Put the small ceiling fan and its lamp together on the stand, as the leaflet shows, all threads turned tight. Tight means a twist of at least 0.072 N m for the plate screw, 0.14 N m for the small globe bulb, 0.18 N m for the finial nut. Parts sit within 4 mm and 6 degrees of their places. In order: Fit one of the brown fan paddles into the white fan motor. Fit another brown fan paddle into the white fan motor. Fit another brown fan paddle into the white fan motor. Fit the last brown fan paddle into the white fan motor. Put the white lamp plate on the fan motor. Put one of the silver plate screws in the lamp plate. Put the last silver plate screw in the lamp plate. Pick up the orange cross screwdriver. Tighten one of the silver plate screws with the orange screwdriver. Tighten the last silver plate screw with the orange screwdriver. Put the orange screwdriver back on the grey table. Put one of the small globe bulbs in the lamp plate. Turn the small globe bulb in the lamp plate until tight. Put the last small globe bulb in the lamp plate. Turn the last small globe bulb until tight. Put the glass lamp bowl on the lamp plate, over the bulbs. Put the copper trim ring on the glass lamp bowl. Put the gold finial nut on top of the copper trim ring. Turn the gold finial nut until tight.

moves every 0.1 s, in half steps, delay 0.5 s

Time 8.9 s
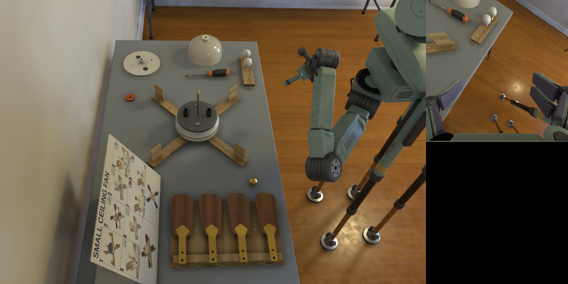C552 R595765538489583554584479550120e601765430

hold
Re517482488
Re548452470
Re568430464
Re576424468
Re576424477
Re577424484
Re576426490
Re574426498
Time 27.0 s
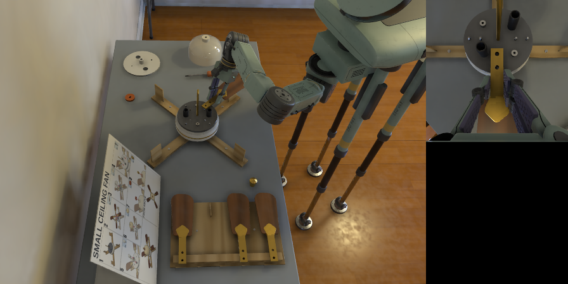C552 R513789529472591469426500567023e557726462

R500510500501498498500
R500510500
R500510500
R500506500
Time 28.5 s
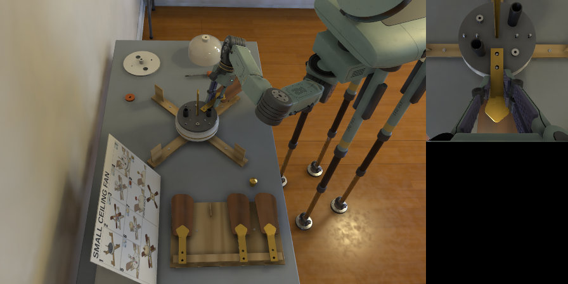C552 R512794528472591469426500567023e556728462

hold
R500498500
R500492500
R501482498
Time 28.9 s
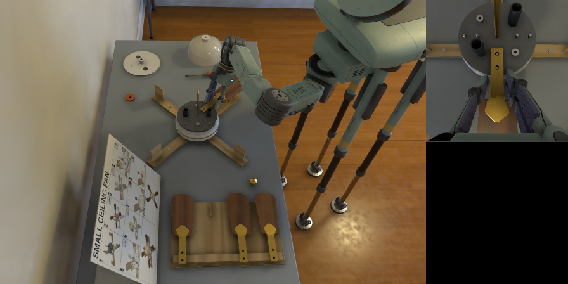C552 R512794528472591469426500567037e556728462

R502466496498502499500
R504452487498508499500
R508446464497516496500
R514448438495528493508
R521460410491540491500
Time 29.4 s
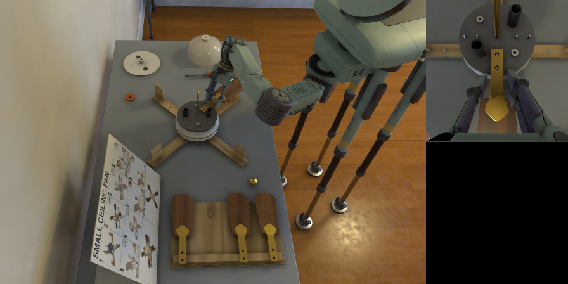C552 R512793528472591469426500567038e556728462

R527472389487550489500e611542422
R529482376485554486500e620556427
R527490371481556484500e631544441
R523496369480556481500e636520462
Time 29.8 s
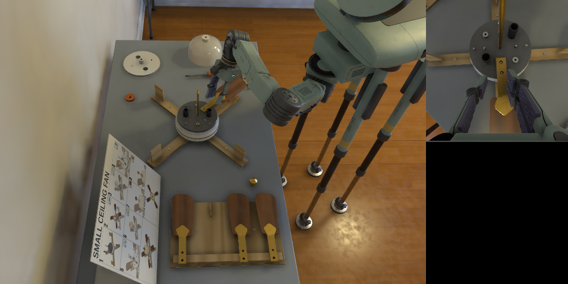C552 R513783523471591470432503573038e562725459

R521500368480556481500e626526474
R521506366481558480500
R521510366482558478500
R522514366484558474500
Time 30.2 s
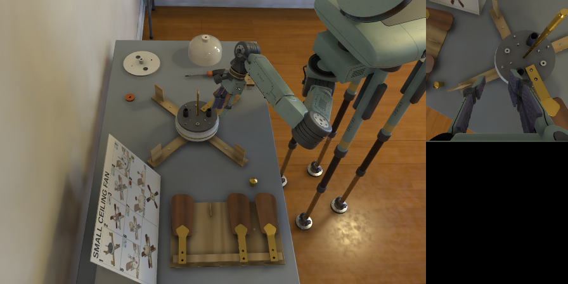C552 R519777499468591473464515592046e585733443

R521518366486558473500
R520522367488558474500
R518524371491556473500
R520526372493556472500
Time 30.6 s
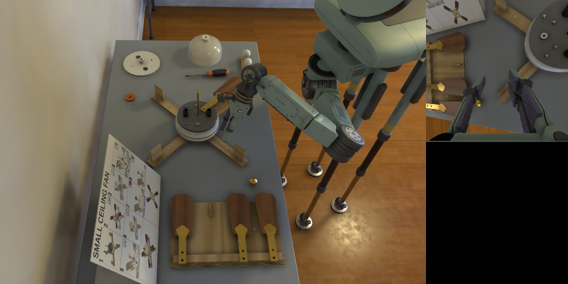C552 R523778471470592474506529595046e611740436

R517528373497558474500
R519532369501560474500
R518536371505560476500e472518493
R518538371507560477500
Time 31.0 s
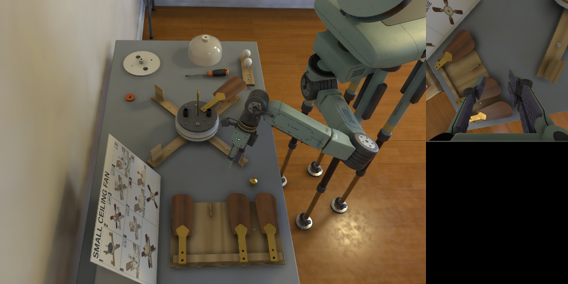C552 R528781442477595477550532581046e625748436

R517536377510558480500
R515530392511552483500
R510526410509544486500
R505518440504530491500
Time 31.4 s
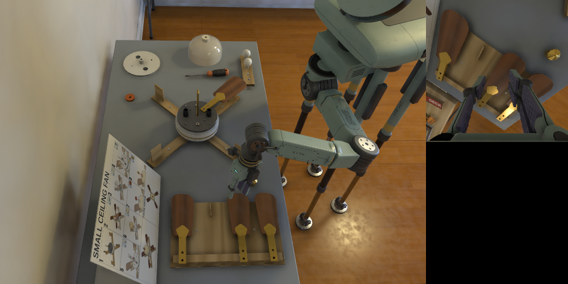C552 R532788415487598485583519552045e627751436

R502510463503520495500
R499502484
hold
hold
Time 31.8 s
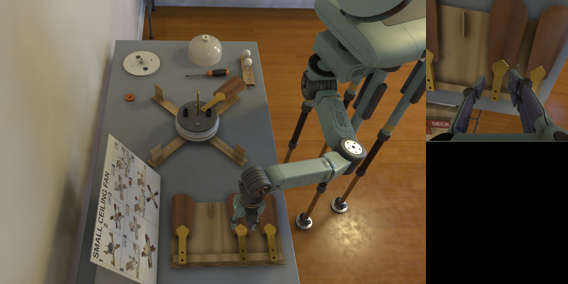C552 R536795390497600498599504516046e617754434

R497500501498500499500
R497502501
R497506501
R499512502
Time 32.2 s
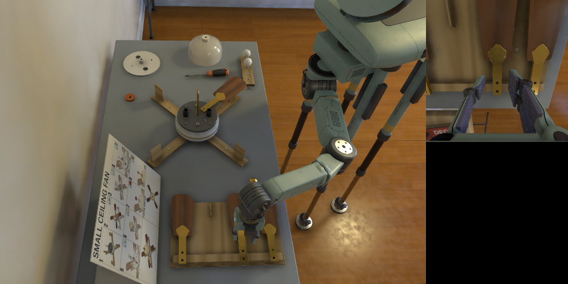C552 R537797383500600501600500504046e610753434

R499520502
R499528502
R501534503500498500500
R502536501
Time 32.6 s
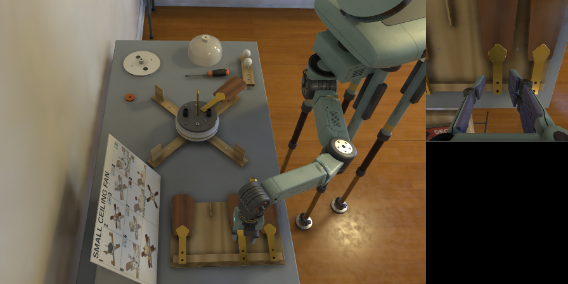C552 R536797383500600500600500504046e609753434

R500530500
R500524500
R500516500
R500510500
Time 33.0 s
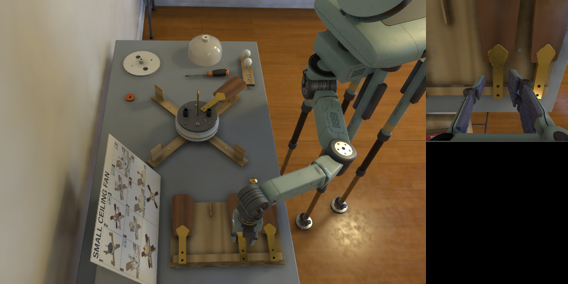C552 R536802384500600500600500504045e610755434

R500504500
hold
R500500500500500500466
hold
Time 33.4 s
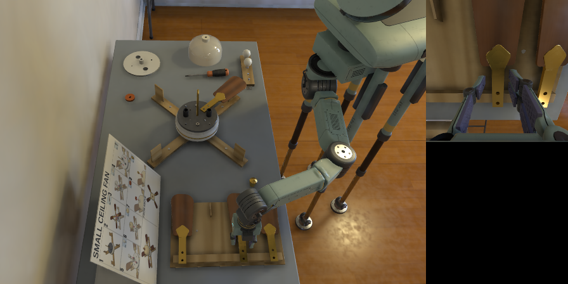C552 R536808384500600500600500505046e611759434

hold
hold
hold
hold
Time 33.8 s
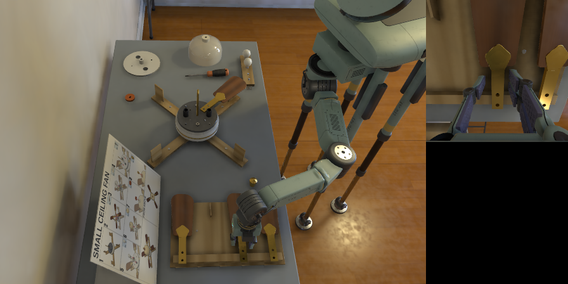C552 R537809384500600500600500505045e611759434

hold
hold
hold
R500496500
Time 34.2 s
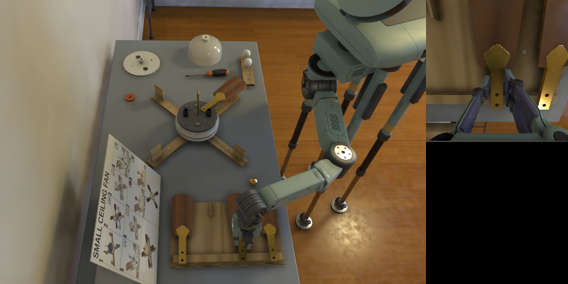C552 R536809384500600500600500505024e611759434

R500490500
R500480500
R500468500
R500458500
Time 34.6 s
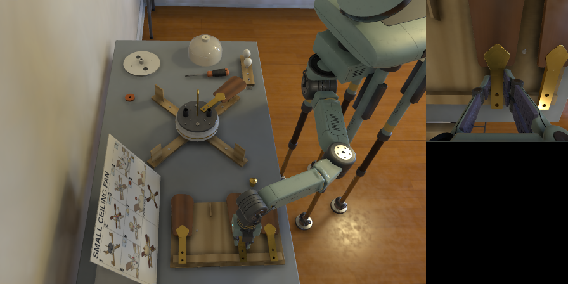C552 R536809384500600500600500505024e611759434

R500452500
R499460502
R500472500
R500486500
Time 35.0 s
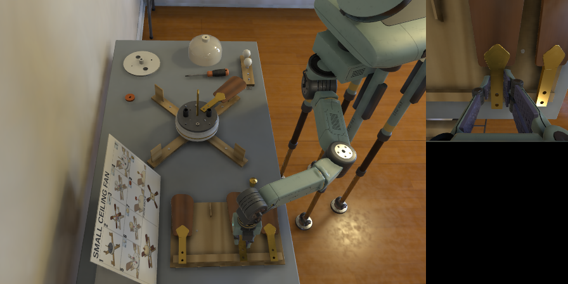C552 R536806384500600499600500505023e611758434

R500494500
hold
hold
R496496513500492500500
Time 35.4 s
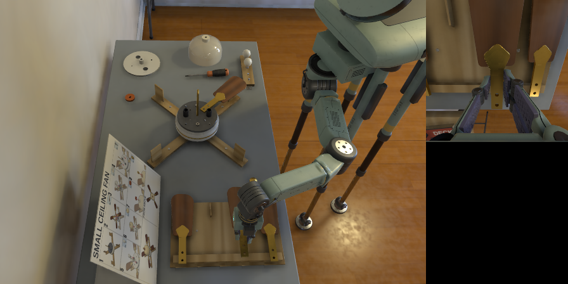C552 R536798384500600499600500505023e610754434

R488490530500482500500
R477480553500468500500
R466474575502456501500e503468504
R457468599502444501500
R452462612502434501500e494454508
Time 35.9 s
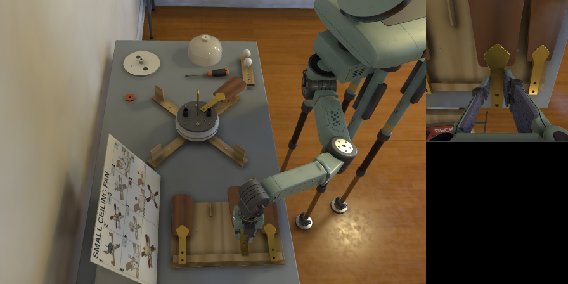C552 R536796384500600499600500505023e610752434

R450462618502430501500e486446511
R448464621503428499500e476448513
R448470621502428501500
R445474622502426501500
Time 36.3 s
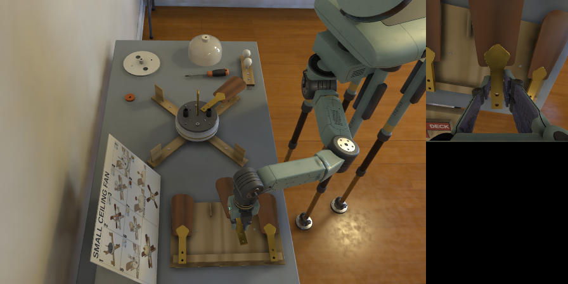C552 R532793394500600499596500527023e611750435

R445478622502426501500
R443482622504428502500e445480513
R442484625501426503500e440478518
R446490621501426503500
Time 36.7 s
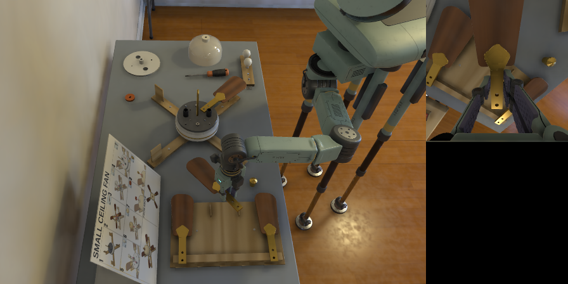C552 R522786419501600498572501570023e609739437

R445496618502426501500
R438502619502426501500e419498525
R431514611501428503500e411510528
R425526604501430503500e409506536
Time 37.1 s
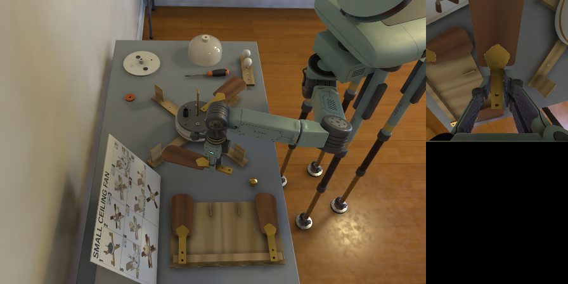C552 R510781445501600499525501597023e599732440

R428532585499438502500e417500542
R436532569499448502500
R452526544501464503500
R468516525501478503500
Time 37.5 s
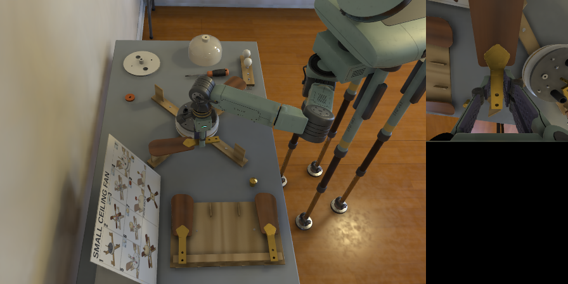C552 R498780470501600499473501596023e584728445

R484506510
R495502502499496502500
hold
hold
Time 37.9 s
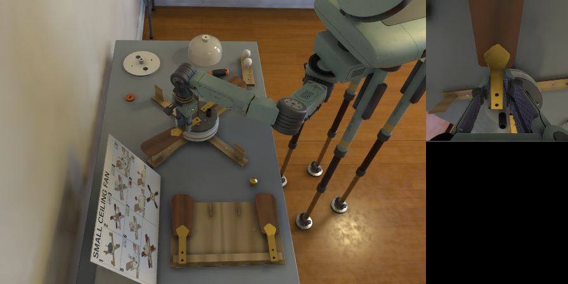C552 R483786489502600499433502574023e565729454

hold
R502502501
R502504501499500502500
R503506499
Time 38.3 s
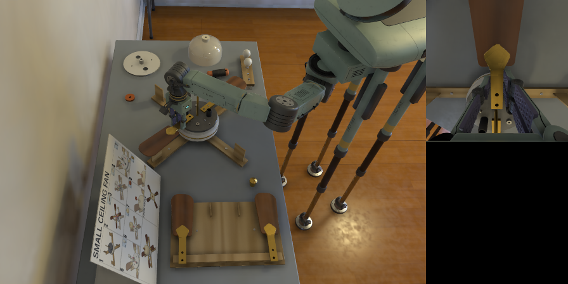C552 R479789493501600500426501567023e561730457

R503508499
R501510498
R500510500
R500510500
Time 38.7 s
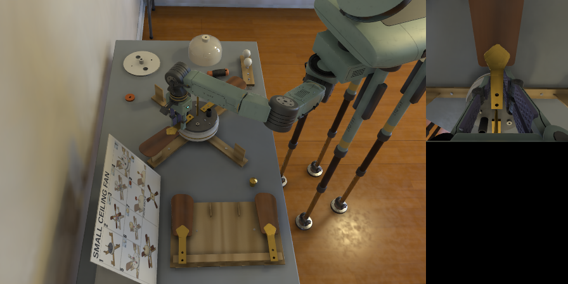C552 R479789493500600500426500567023e562730456

R500510500
R500508500
R500506500
R500500500
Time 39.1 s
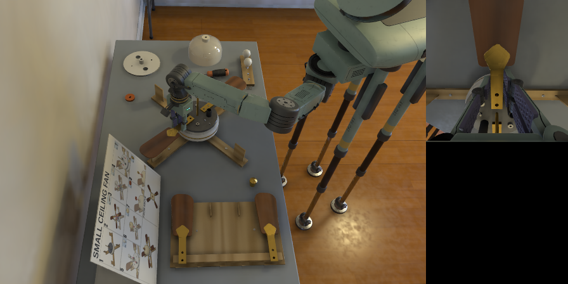C552 R480791492500600500426500567023e562731456

hold
hold
hold
hold
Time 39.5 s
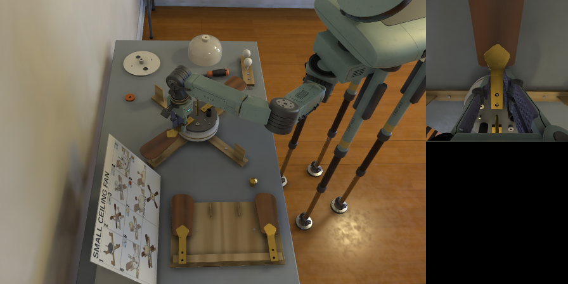C552 R480792492500600500426500567023e562731455

hold
R500500500500500500514
hold
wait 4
R500498500
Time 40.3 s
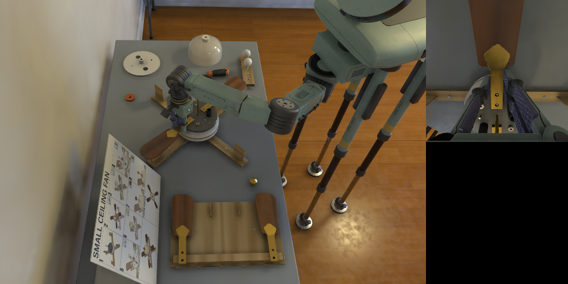C552 R480792492500600500426500567023e562731455

R500492500
R500482500
R501468498499500502500e501502498
R502458487496498503500e505506494
R501456465493494505500e518494491
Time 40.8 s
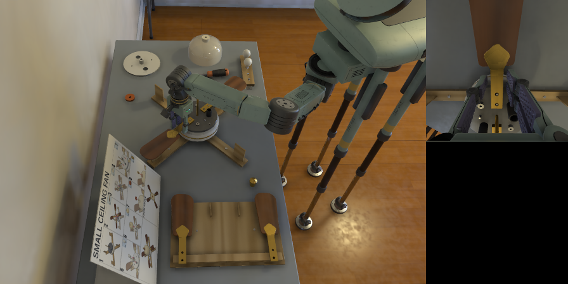C552 R480792493500600500426500567038e562731455

R502460441490488511508e534484485
R503472415485484517500e545502471
R505486393481480520500e552510465
R506498376479476521500e559506466
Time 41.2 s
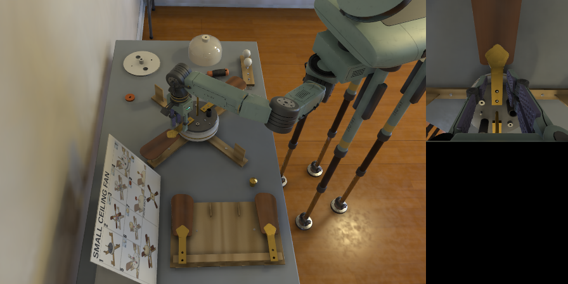C552 R480789493499600500426500567038e562731455

R507502375479474521500
R508506368478474518500
R508510368480474515500
R508516373482474509500
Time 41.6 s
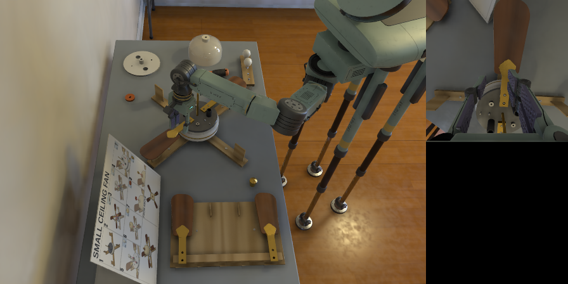C552 R480780481492599492421498561045e568730452

R507518375486474506500
R507524375488474506500
R511528372490474502500
R511532376494474499500
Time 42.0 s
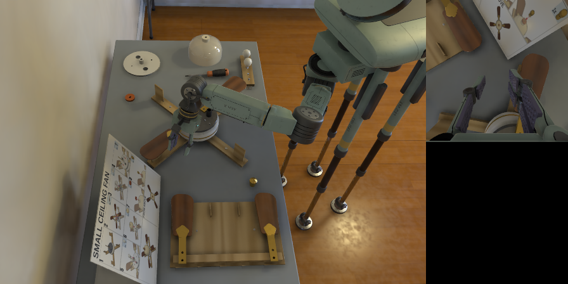C552 R481780454480595475411494546046e580731446

R508536377495474496500
R508540377498474495500
R506540387501476494500
R507536403503480495500
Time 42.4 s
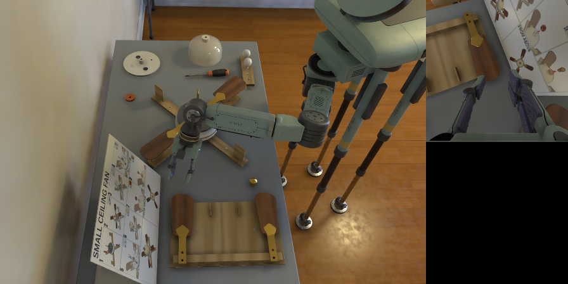C552 R483785424482590460404493527046e584734443

R503530424502484496500
R503520448499488497500
R501512470499492497500
R499506488
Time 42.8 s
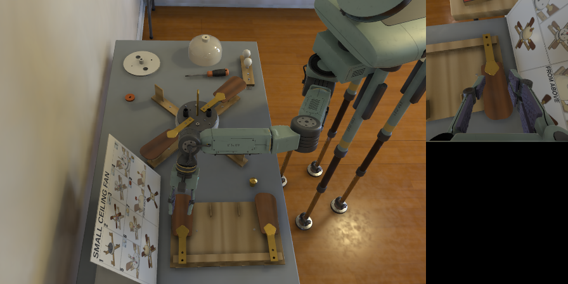C552 R485792400492590456401496510046e579739443

hold
hold
hold
hold
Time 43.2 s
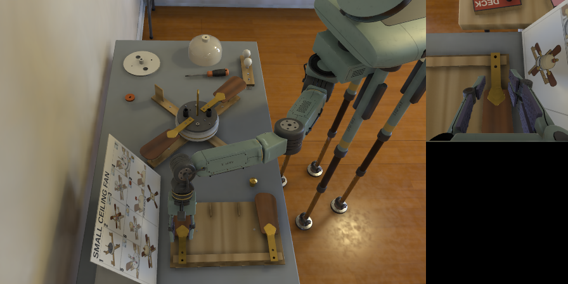C552 R487798383501591458400499497046e568746446

R500504500
R500510500
R500518500
R502526501502500501500
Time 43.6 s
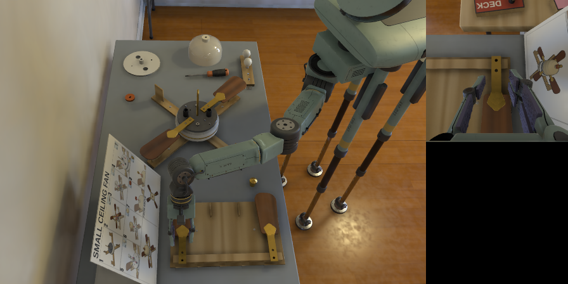C552 R487799382502590457400500496046e567747447

R502532501
R500534500
R500532500
R500528500
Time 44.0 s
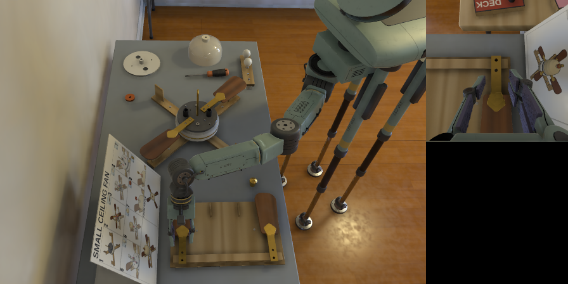C552 R486800382502590457400500496046e567747447

R503518499500498500500
R500510500
hold
hold
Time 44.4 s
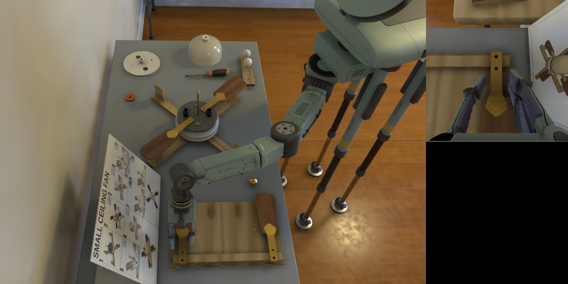C552 R487808382502591458400500496046e567751446

R500500500500500500466
hold
hold
hold
